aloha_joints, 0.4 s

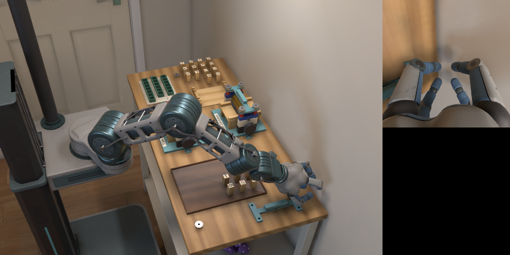R joints 68 -31 51 82 -27 2 21, 709 -402 67, 77 -1 -63, 44 -71 55, 39, tips 0 -29 158, 29 0 158, 0 29 157, -28 0 157. Torso joints 589. Base. Camera 52 -1112 1141, 24 70 -68, 95 -32 0
[1.186, -0.545, 0.895, 1.423, -0.470, 0.039, 0.370, 0.24, 0.000, -0.029, 0.158, 0.029, 0.000, 0.158, 0.000, 0.029, 0.157, -0.028, 0.000, 0.157, 0.589, 0.000, 0.000, 0.000]

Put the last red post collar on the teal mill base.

[1.181, -0.542, 0.905, 1.417, -0.466, 0.025, 0.376, 0.24, 0.000, -0.029, 0.158, 0.029, 0.000, 0.158, 0.000, 0.029, 0.158, -0.029, 0.000, 0.158, 0.589, 0.000, 0.000, 0.000]
